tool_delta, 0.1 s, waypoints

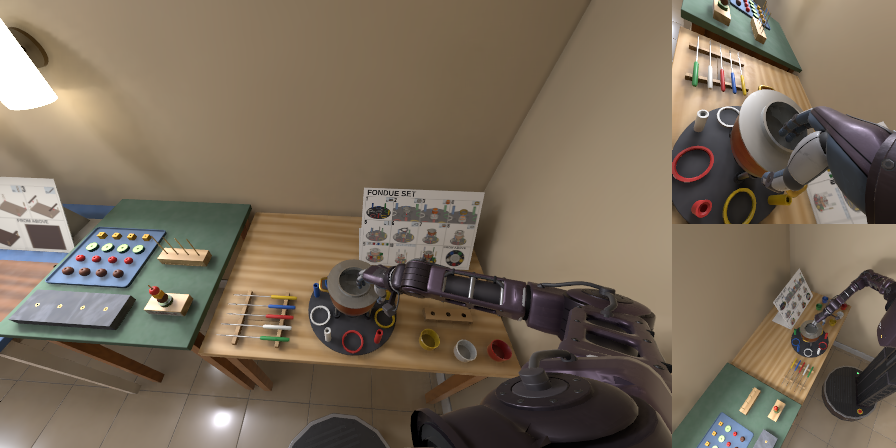R 94 628 326, -1 100 0, -67 0 74, 52, tips 13 7 104, 20 72 106, 6 71 105, -9 34 54, -18 32 50. Base. Head -17 47. Camera 822, 0 73 68, 100 0 0

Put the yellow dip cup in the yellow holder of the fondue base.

R477455478500500500499t500500500i500501499m500500500r500500501l500500500 B500500499 E502501
